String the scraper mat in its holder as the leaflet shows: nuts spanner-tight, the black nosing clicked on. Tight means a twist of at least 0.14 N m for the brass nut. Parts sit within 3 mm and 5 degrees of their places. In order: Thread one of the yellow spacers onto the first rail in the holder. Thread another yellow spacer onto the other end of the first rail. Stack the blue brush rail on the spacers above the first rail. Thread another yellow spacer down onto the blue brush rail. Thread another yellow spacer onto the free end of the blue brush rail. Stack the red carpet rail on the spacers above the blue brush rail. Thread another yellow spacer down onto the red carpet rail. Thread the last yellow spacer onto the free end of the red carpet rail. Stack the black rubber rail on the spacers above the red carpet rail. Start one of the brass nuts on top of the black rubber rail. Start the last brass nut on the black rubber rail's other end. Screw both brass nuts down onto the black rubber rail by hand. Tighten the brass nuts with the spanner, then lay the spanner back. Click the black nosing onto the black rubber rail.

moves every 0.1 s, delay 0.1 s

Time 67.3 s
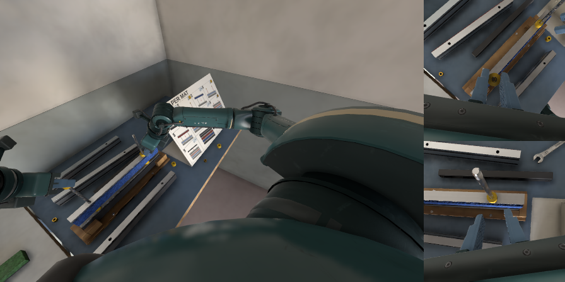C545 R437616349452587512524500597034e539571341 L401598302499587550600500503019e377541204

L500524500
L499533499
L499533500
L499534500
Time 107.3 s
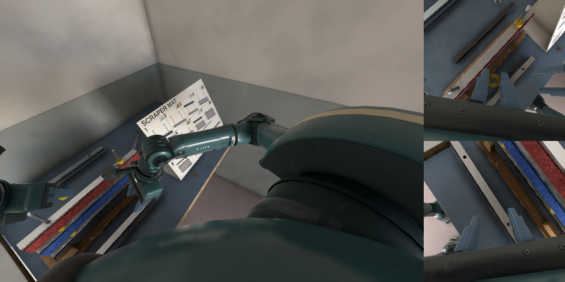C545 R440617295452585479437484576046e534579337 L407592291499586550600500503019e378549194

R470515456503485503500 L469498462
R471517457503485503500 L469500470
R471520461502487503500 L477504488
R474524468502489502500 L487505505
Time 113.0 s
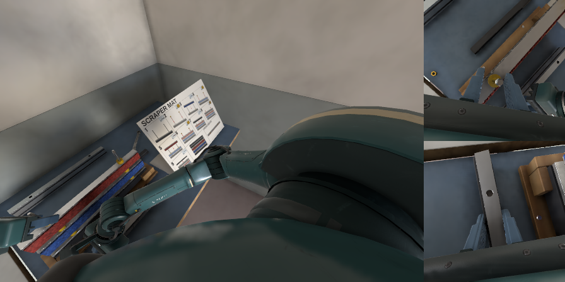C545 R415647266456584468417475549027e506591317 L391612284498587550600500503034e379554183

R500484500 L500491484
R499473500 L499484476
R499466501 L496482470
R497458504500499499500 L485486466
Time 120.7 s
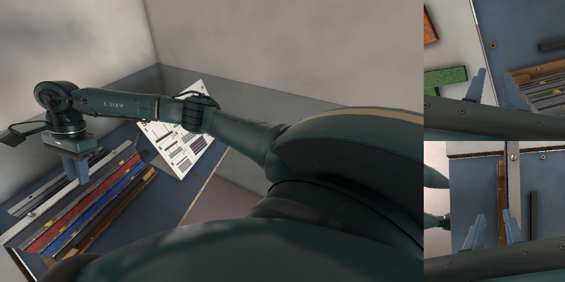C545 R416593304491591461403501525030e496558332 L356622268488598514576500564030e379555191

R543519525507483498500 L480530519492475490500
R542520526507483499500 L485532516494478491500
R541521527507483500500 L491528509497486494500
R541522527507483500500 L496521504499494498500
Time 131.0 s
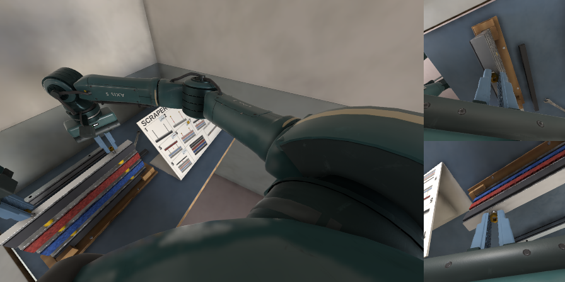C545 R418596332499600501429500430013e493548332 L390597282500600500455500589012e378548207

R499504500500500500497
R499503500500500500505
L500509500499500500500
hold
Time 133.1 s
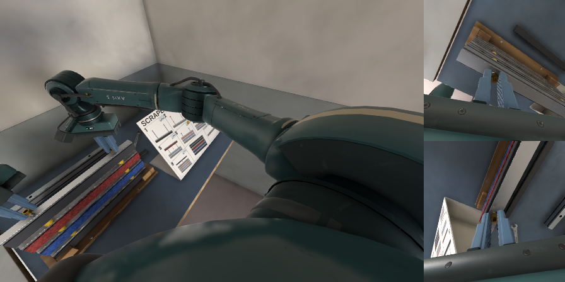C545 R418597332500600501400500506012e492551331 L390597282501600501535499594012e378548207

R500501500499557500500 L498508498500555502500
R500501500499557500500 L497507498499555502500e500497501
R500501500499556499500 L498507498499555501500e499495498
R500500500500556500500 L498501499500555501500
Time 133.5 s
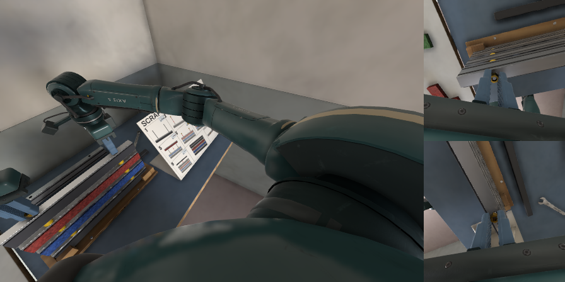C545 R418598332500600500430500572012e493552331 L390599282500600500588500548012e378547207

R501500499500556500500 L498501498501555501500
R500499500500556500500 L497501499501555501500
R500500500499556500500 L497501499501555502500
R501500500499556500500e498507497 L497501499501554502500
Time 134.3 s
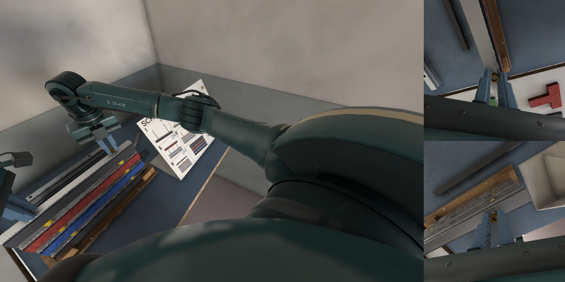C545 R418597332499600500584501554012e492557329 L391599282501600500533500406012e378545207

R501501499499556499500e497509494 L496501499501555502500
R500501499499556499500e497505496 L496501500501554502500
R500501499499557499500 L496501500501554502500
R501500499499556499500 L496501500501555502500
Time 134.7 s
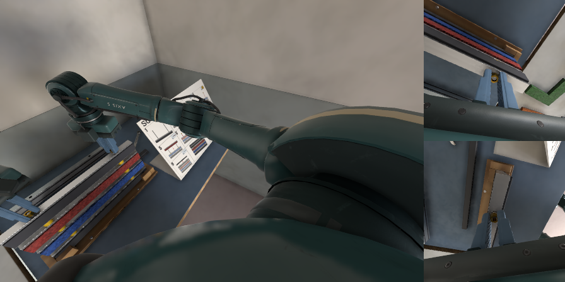C545 R418597332499600500599501483012e491559327 L391599282501600500464500407012e378545207

R500500499500556500500e501499501 L496500500501555501500e499495499
R500501499500555500500 L497500500501553501500
R501500499499549500500 L497500501502545501500
R500500499499541500500 L497500501502535501500
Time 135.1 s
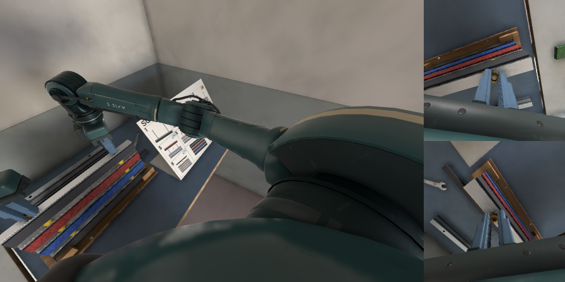C545 R418597332499600501548501412012e491560327 L390599282501600499406501467012e378544207

R500500499499529499500 L497500501501524501500
R500501499499518499510 L498500501501516501510
R500501499500508500500 L498500501501508501500
R500500499500502500500
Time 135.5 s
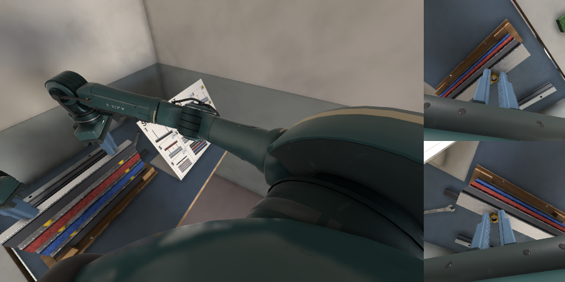C545 R418597332500600500519500402022e490561326 L390599282501600500400501492022e378544207

hold
R500500500
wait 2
R500500500500483500500 L500500500500484500500
R500500500500466500500 L500500499499466500500
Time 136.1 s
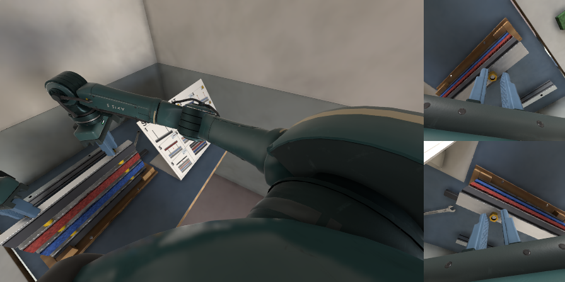C545 R418597332500600500522500402022e491561326 L390599282500600500401500489022e378544207

R500500500500454500500 L500501499499454499500
R500500500500447500500 L500500500500448499500
R500500500501445500500 L500500500500444499500
R500499500501444500500 L500500500499444499500
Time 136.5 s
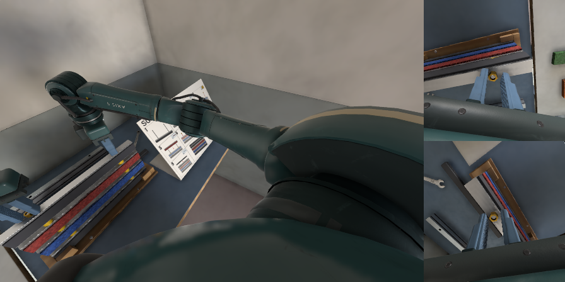C545 R418597332500600500574500432022e491559328 L390599282500600500424500435022e378544207

R500500500500444500500 L500500500499444499500e500498501
R500500500500444500500 L500500501499444500500
R500500500500444500500 L500500500499444500500
R500500500500444500500 L500500500500444499500
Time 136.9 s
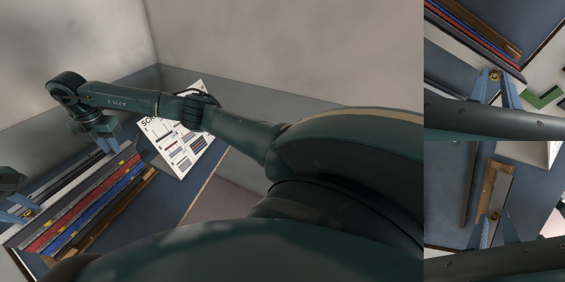C545 R418597332500600500598500519022e492555330 L390599282500600500508500400022e378544207

R500500500501444500500 L500500500500444499500
R500500500501444500500 L500500500500444499500
R500500500500444500500 L500500500499444499500
R500500500500444500500 L500501500499443499500
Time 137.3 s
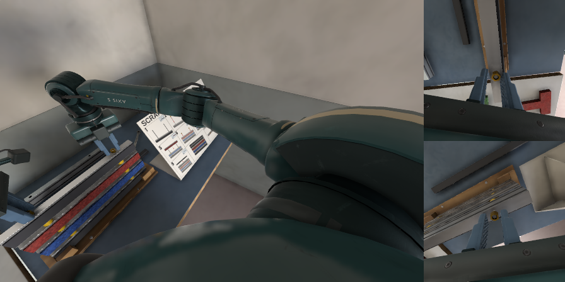C545 R418597332500600500551500586022e493552331 L390599282500600500579500439022e378546207

R500500500500444500500 L500501500499443500500
R500500500500444500500 L500500500499444500500
R500500500501444500500e499499500 L500499500500444499500
R500500500501443500500 L500500500500444499500
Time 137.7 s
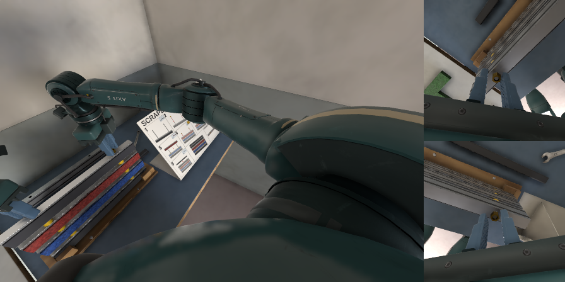C545 R418597332500600500481500598022e493550332 L390599282500600500600500508022e378547207

R500500500500443500500 L500501500499444499500
R500500501500444500500 L500501500499444499500
R500500501501444500500 L500500500499444500500
R500500500501444500500 L500499500499444500500
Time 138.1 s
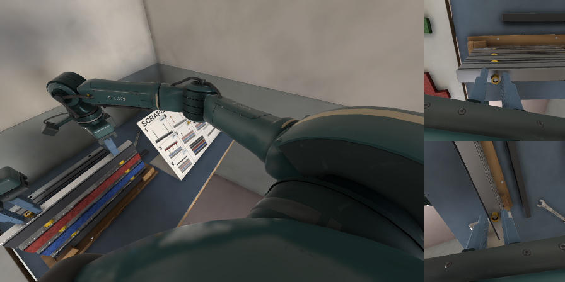C545 R418598332500600500409500542022e493549332 L390599282500600500552500585022e378548207

R500500499500444499500 L500500500499444499500e500499501
R500500500500446499500 L500500500500446499500
R500499500500454500500 L500500500500454500500
R500499500500465500500 L500500500499465500500
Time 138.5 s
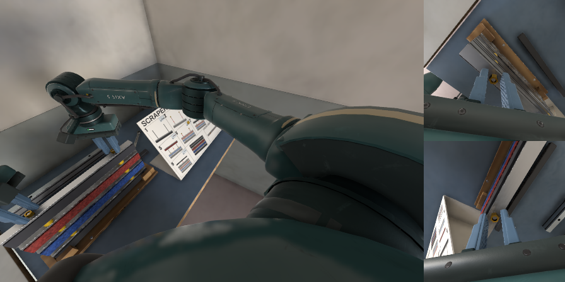C545 R418598332500600500407500463022e493547332 L390599282500600501474499597022e378548207

R500500500500476500500 L502500499499476499500
R500501500500484500500 L503500499500484499500
R500500500500492500500 L502500499500492500500
hold
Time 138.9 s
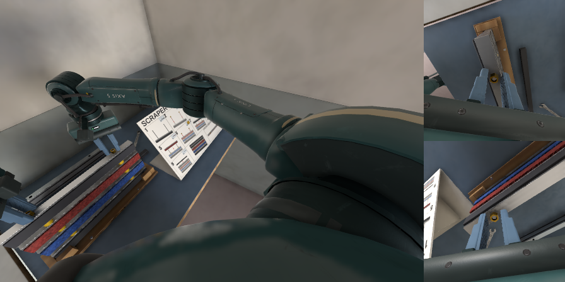C545 R418598332500600500424500435022e493547332 L391599282500600500444500583022e379549207

hold
R500500500500500500489 L500500501500500500489
hold
L500500500
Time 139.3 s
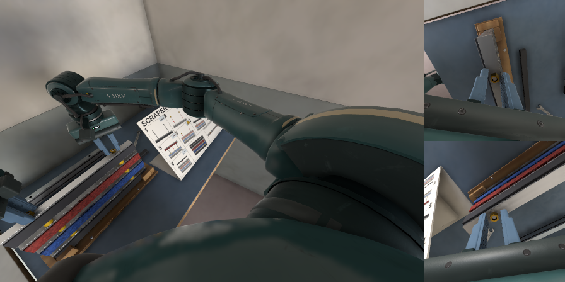C545 R418597332500600500425500434014e493547332 L391599282500600500444500583014e379549207

hold
R500500500500503500500 L500500500500503500500
R500500500500517500497 L500500500500517500500
R500500500500533500500 L500500500501533500500
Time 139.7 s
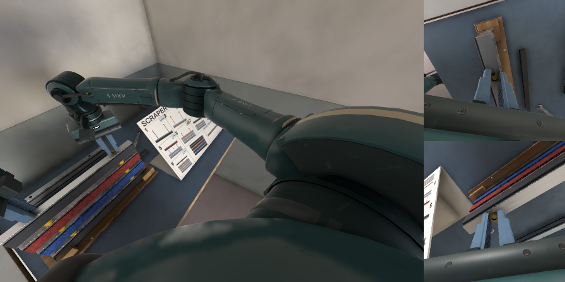C545 R418597332500600500422500438013e493547332 L390599282500600500447500585013e379549207

R500500500500545500496 L500500500501545501500
R500500500500552500508e500505499 L500500499501552501500
R500500500500556500500 L500500499500556501500
R500500500500556500500 L500500499500556501500
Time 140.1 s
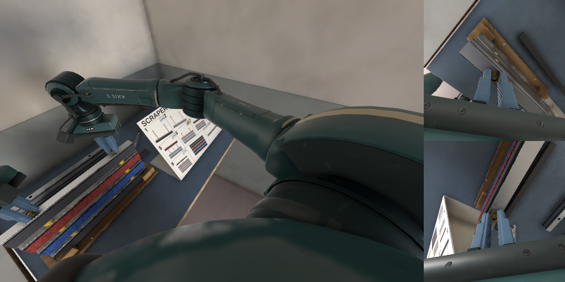C545 R418597332500600500400500492012e493548332 L391599282500600500503500600013e378548207

R500500500500556500500 L500500499501556501500
R500500500500556500500 L500500499501556500500e499494498
R500500500500556501500 L500500499500556501500
R500500500500556501500e500507499 L500500499500556501500
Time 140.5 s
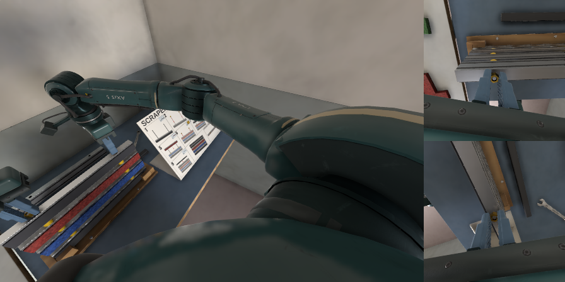C545 R418597332500600500435500576013e493549332 L391599282500600500583500556013e378547207

R500500500499556500500 L500500499500556501500
R500500500499556500500 L499500499501556501500
R500500500500557500500 L499499499501556500500
R500500500500557500500 L499499499500556501500
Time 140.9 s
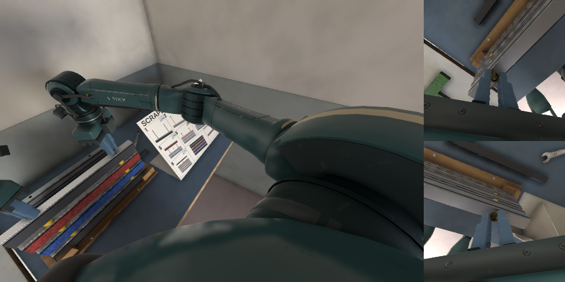C545 R418597332500600500513500599013e493552331 L391599282500600501597500476013e378546207

R500500500500556500500 L499499499500556501500
R501500499500556500500 L499499499500556501500
R501500499500556500500e499509497 L499499499501556501500
R500500499499556500500 L499499499501556501500e499494498
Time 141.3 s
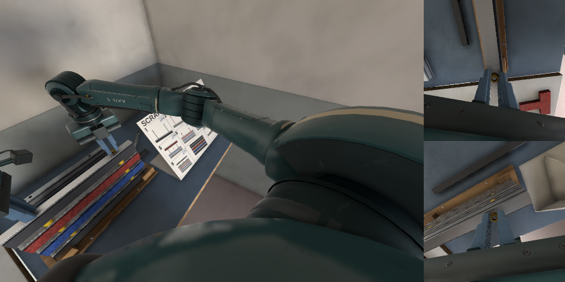C545 R418597332500600500583500556013e492554330 L391599282500600500547500412013e378546207

R500500499499556500500 L499499500501556501500
R500500499500556500500 L499499500500556501500
R500500499500556500500 L499499500501556501500
R500500499499556501500 L499499500501556501500
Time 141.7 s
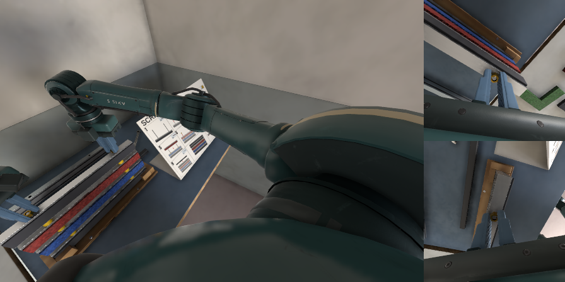C545 R418597332500600501599500487013e492556329 L391599282500600500476500403013e378544207

R500500499499556501500 L499499500501556501500
R500500499499554500500 L499499500501555501500
R500500499500545500500 L500499500501546501500
R500500499500535500500 L500499500501535501500
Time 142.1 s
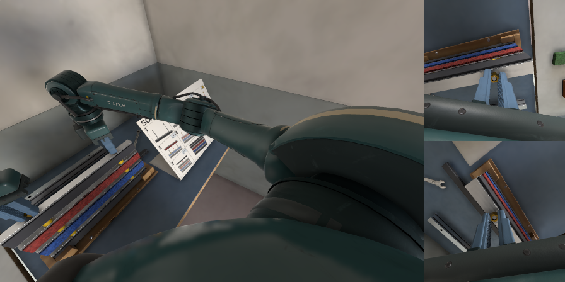C545 R418597332500600500558500418013e491558328 L391599282501600500412500452013e378544207

R500500499499525500500 L500499500500524501500
R500500499499516500510 L500499500500516500509
R500500499500508500500 L500499500500508500500
hold
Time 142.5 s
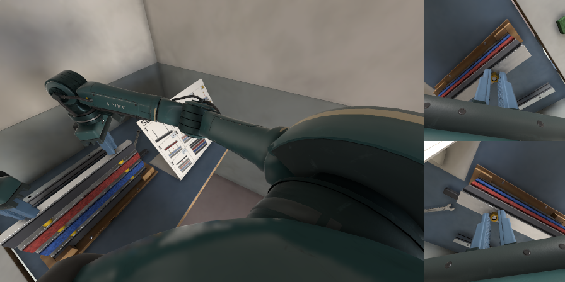C545 R418597332500600500520500402023e491560327 L391599282500600500400500492017e378544207

hold
L500501500500500500500
hold
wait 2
R500500501500483500500 L500500500500483500500e500496501
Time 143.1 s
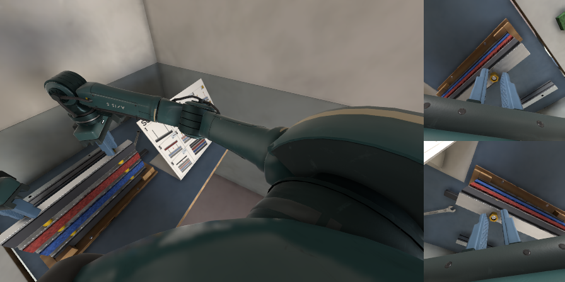C545 R418597332500600500519500402023e491560327 L391599282500600500400500493022e378544207

R500500500500465500500e501498501 L500500500500466500500
R500499500500454500500 L500499500500454499500
R500500500500448500500 L500500499499447499500
R500500501500445500500 L500500500499444499500
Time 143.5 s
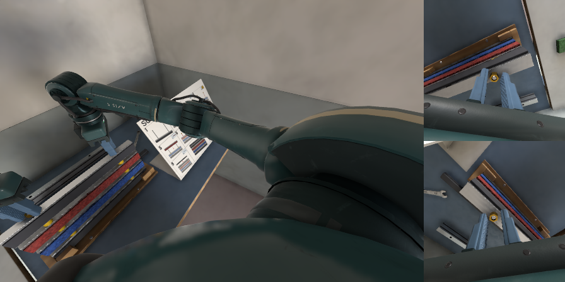C545 R418597332500600500566500425023e491558328 L390599282500600500418500443022e378544207

R500500500500444500500 L501500500499444499500
R500499500501444500500 L500500500500444499500
R500499500501444500500 L500500500500444500500
R500500500500444500500 L500500500499444500500
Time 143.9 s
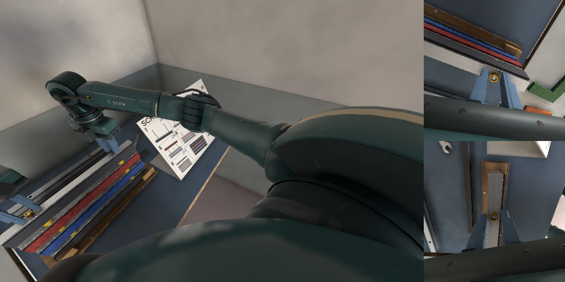C545 R418597332500600500599500488023e492556329 L391599282500600500477500403022e378544207

R500500500500444500500 L500500500499444499500
R500500500500444500500 L500500500500444499500
R500500500500443500500 L500500500500444499500
R500500500500444500500 L500500500499444499500
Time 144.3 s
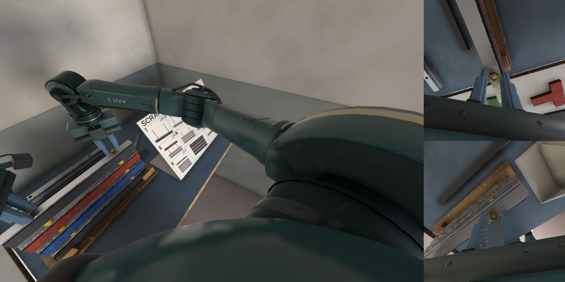C545 R418597332500600500575500566023e493553331 L391599282500600500557500418022e378546207

R500500500501444500500e500498500 L500500500499444499500e499499500
R500500500501444500500 L500500500500444500500
R500500499500444500500 L500500500500444500500
R500499500500444500500 L500501500499444499500
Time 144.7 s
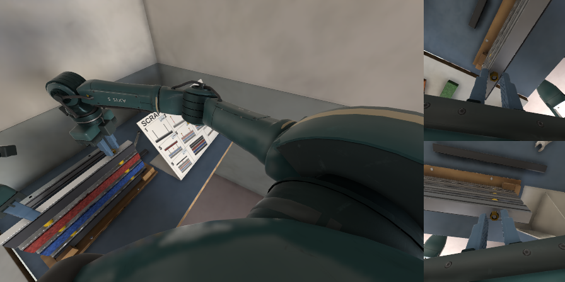C545 R418598332500600500501500600023e493552331 L391599282500600500599500487022e378546207

R499500500500444500500 L500500500499444499500
R500500500500444500500 L500500500499444499500
R500500500501444500500 L500500500500444499500
R500500500501444500500 L500500500500443500500
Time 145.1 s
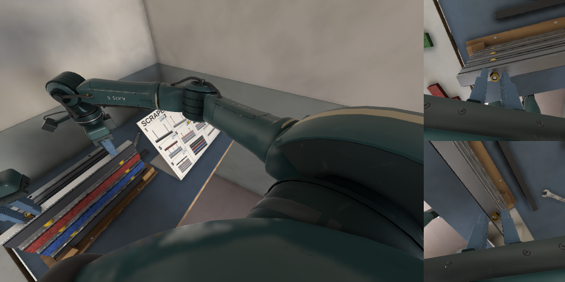C545 R418597332500600500420500560023e493549332 L391599282500600500569500572022e378548207

R500500500500444500500 L500500500499443500500
R500500501500444499500 L500500500499444499500
R500500501500445499500 L500500500499446499500e500500500
R500500500500454500500 L500500500500454499500
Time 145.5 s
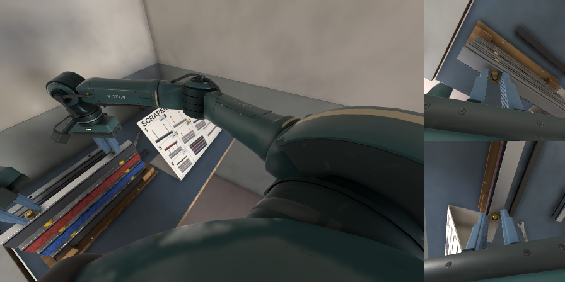C545 R418597332500600500402500481023e493547332 L391599282500600500492500600022e378549207

R500500500500465500500 L500500500500465500500
R500500500500476500500 L500500500499476500500
R500500500500484500500 L501500500500484499500
R500500501500492500500 L501500500500492499500
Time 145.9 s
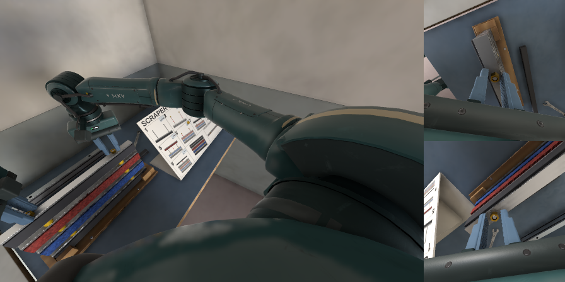C545 R418597332500600500422500438023e493546332 L391599282500600500447500585022e379549207

L500500500500498500500
hold
R500500500500500500489 L500500500500500500489
hold
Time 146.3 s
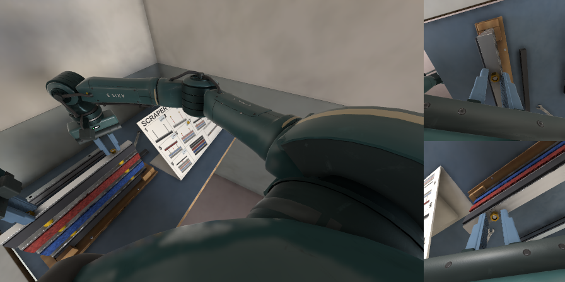C545 R418597332500600500424500435023e493546332 L391599282500600500444500583022e379549207

hold
R500500500500500500497
hold
hold
R500500500500503500500 L500500500500503500500
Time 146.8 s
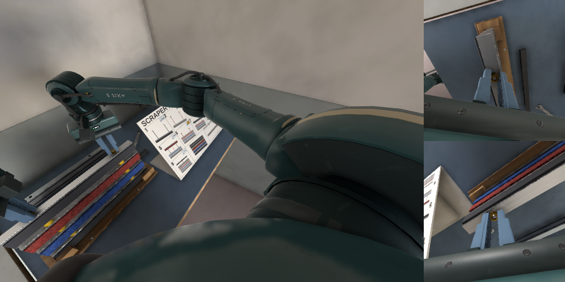C545 R418597332500600500425500434013e493546332 L391599282500600500443500582013e379549207

R500500500500517500500 L500500500500517500500
R500500500500533500500e499505499 L500500500500533501500
R500500500500545500500 L500500500501545501500
R500500500500552500500 L500500500501552501500
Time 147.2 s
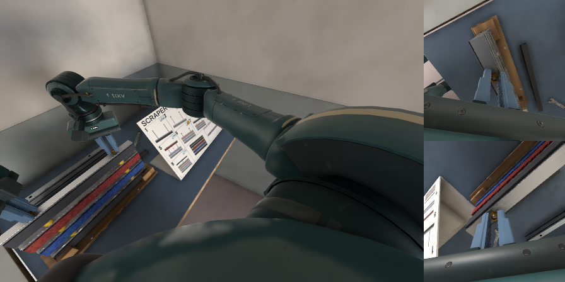C545 R418597332500600500407500463013e493548332 L391599282500600500474500597013e379549207

R500500500500555500500 L500500500501556501500
R500500500500556501500 L501500500500557501500
R500500500500557501500 L501500499500556501500e499493499
R500500500500557500500 L501500500501556500500
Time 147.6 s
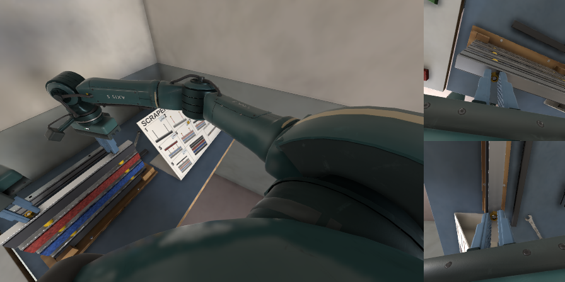C545 R418597332500600500410500543013e493549332 L391599282500600500553500585013e378547207

R499500500500556500500 L500500500501556500500
R499500500500556500500 L500499500501556501500
R500500500500556501500e501507499 L501499499500556501500
R500500500500556501500 L501499499500556500500
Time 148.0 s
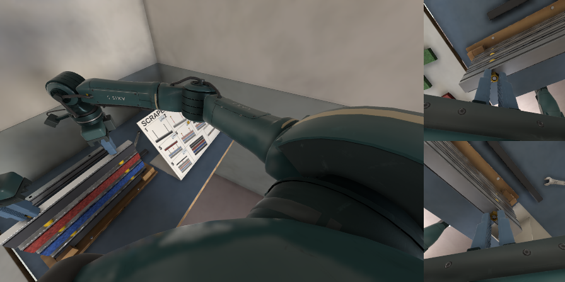C545 R418597332500600500472500596013e493551331 L391599282500600500598500517013e378546207

R500500500500556501500 L501499500501556500500
R500500500500556500500 L500499500501556501500
R500499500500556500500 L501499499501557501500
R500499500500556500500 L500499500500557501500
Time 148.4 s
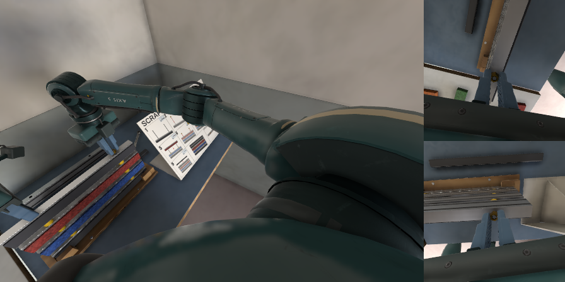C545 R418598332500600500552500585013e493553331 L391599282500600500579500439013e378546207

R499499501500556501500 L500499500500556501500
R500499501500556501500e499509497 L500499500501556500500
R500499501500557500500 L501499500501556500500
R500499501500557500500 L500499500501556501500e500495501
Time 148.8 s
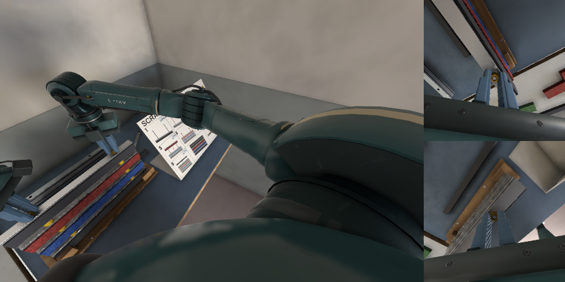C545 R418598332500600500598500519013e492556329 L391599282500600500507500400013e378546207

R500499501500556500500 L500499500501556501500
R501499501500556500500 L501499499501556501500
R501499500500556500500 L501499499500556501500
R500499501500554500500 L500499500500555501500
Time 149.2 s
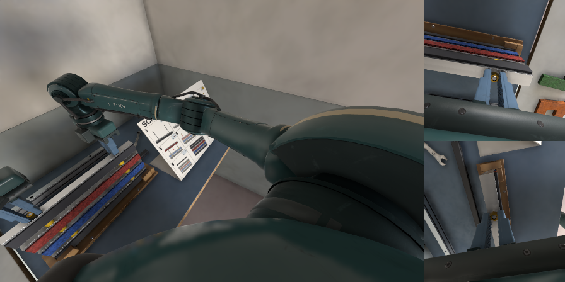C545 R418598332500600500579500439013e492559328 L391600282500600500431501428013e378545207

R500499501500546500500 L500499500501546501500
R501499500500536500500 L500499500501535501500
R501499500500524500500 L501499500500524500500
R501499500500515500510 L500499500500516500509
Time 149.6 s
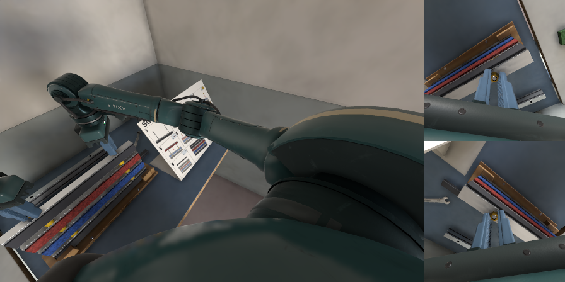C545 R418598332500600500529500404013e491560327 L391600282500600500402500482013e378545207

R501499500500508500500 L500499500500508500500
hold
hold
hold
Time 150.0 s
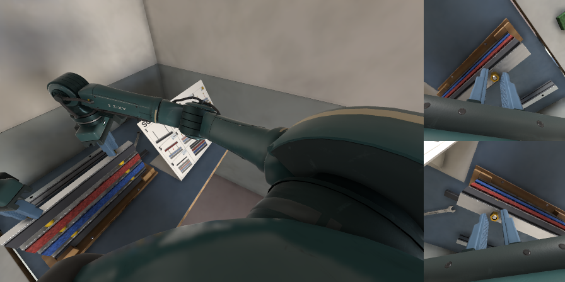C545 R418598332500600500519500402023e491560327 L391600282500600500400500493022e378545207

hold
hold
R499500500501483500500e500501500 L500500500500483500500
R499500500501466500500 L500500500500466500500e500499501
R500500500500454500500 L500500500499454499500
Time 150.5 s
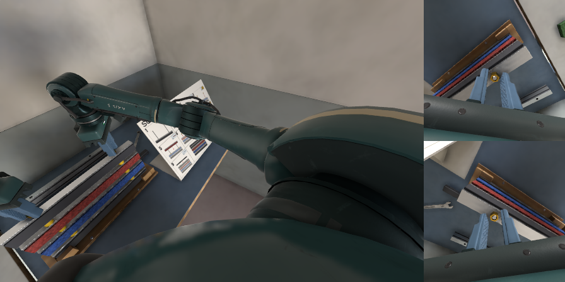C545 R418598332500600500542500409023e491560327 L391600282500600500405500468022e378545207

R500500500500447500500 L500499500499448499500
R500500500500444500500 L500500500500444499500
R500499501500444500500 L500500500500444500500
R500500500500444500500 L500500499499444499500
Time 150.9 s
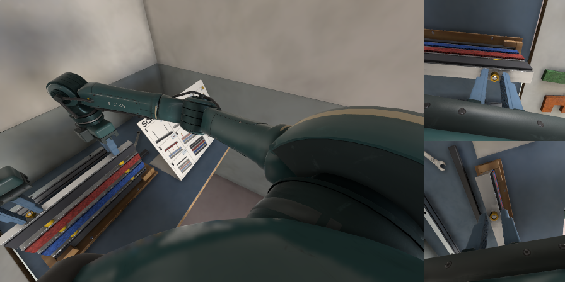C545 R418598332500600500595500468023e492557329 L391600282500600500457500410022e378545207

R500500500501444500500 L500500500499444499500
R500500500501444500500e501497502 L500500500500444499500e499499500
R500500500500444500500 L500500500500444499500
R500500500500444500500 L500500500499444499500
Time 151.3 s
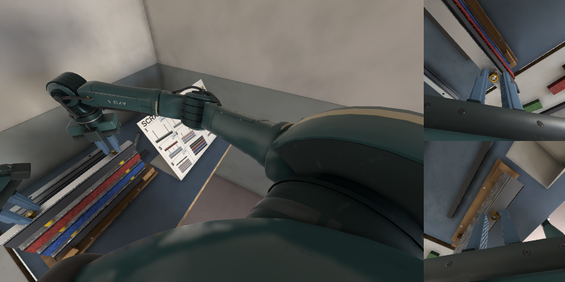C545 R418598332500600500587500549023e492554330 L391599282500600500538500408022e378545207

R500499500500444500500 L500500500499444499500
R500500500501444500500 L500500500499444500500
R500500500501444500500 L500500500499443500500
R500500500500444500500 L500500500500443499500
